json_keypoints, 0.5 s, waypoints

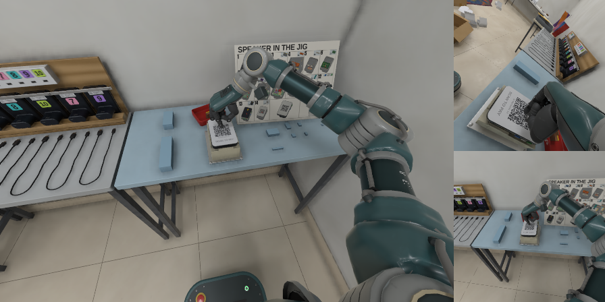R 574 -81 103, 2 1 -100, 2 100 1, 0, tips 21 44 80, 17 49 125, 6 44 75, -10 40 66, -23 39 60. Base. Camera 129 -17 496, 63 -11 -77, -18 -98 0
{"arm": {"points": [571.5, -81.6, 223.0, 573.9, -90.5, 103.0, 574.3, -70.5, 103.2], "thumb": [20.8, 44.1, 80.2], "index": [16.9, 49.2, 125.0], "middle": [5.7, 43.9, 74.8], "ring": [-10.0, 39.7, 66.4], "little": [-22.6, 39.1, 60.1]}, "base": [0.0, 0.0, 0.000]}

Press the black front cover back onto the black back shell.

{"arm": {"points": [567.2, -82.3, 259.9, 569.5, -91.1, 139.8, 569.9, -71.1, 140.0], "thumb": [20.8, 44.2, 79.9], "index": [17.2, 46.1, 124.3], "middle": [5.7, 43.9, 74.7], "ring": [-10.1, 39.6, 66.6], "little": [-22.3, 39.0, 60.6]}}
